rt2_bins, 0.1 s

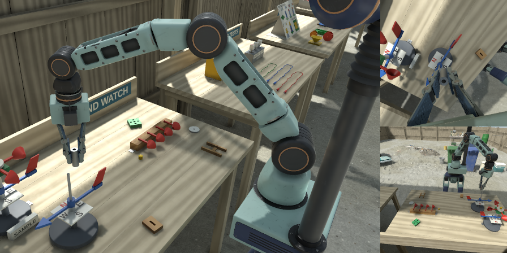R 569 232 289, 0 -1 -100, -68 -73 1, 19. Base. Camera -87 819 919, 39 -76 -52, -86 -50 9

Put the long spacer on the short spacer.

0 129 130 127 128 128 128 239 128 128 128
